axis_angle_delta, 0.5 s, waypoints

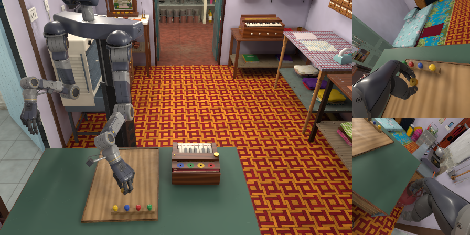R 440 -118 998, 0 0 -100, 86 50 0, 64, tips 15 7 125, 24 86 125, 6 86 125, -10 40 66, -22 39 59. L 547 479 908, -1 0 -100, -31 -95 0, 19, tips 15 -30 124, 24 -65 126, 6 -63 125, -9 -40 58, -21 -39 53. Base. Camera 1244 1050 1890, -75 -34 -56, -41 91 0

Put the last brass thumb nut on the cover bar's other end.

right position: 0.0 0.0 0.0; gripper: 6.4; thumb: 0.0 0.0 0.0; index: 0.0 0.0 0.0; middle: 0.0 0.0 0.0; ring: 0.0 0.0 0.0; little: 0.0 0.0 0.0
left position: -9.1 4.1 5.7; rotation: 0.00 -0.01 1.00 19.9; gripper: 0.3; thumb: 0.2 -1.4 -0.4; index: -0.2 0.9 -0.3; middle: -0.1 0.6 -0.2; ring: -0.1 -0.2 -0.2; little: 0.0 -0.1 -0.1
base: 0.0 0.0 0.0
